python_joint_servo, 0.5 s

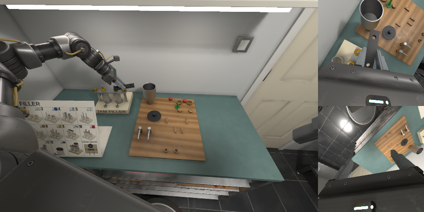R joints 151 41 -79 138 -69 59 -138, 266 -183 488, 11 16 -98, 20 96 18, 110. L joints 106 63 -111 86 -56 22 -114, 588 438 212, 30 -41 -86, -80 -60 1, 27. Torso joints 808. Base. Head 21 46. Camera 125 30 645, 64 25 -72, 36 -93 0
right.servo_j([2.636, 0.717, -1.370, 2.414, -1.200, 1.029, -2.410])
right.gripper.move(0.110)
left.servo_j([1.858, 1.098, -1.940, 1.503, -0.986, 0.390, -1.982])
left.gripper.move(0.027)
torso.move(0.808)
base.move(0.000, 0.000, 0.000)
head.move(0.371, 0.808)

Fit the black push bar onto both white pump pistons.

right.servo_j([2.637, 0.716, -1.371, 2.412, -1.203, 1.031, -2.413])
left.servo_j([1.936, 0.946, -2.289, 0.927, -1.102, 0.898, -2.649])
left.gripper.move(0.018)
head.move(0.369, 0.807)
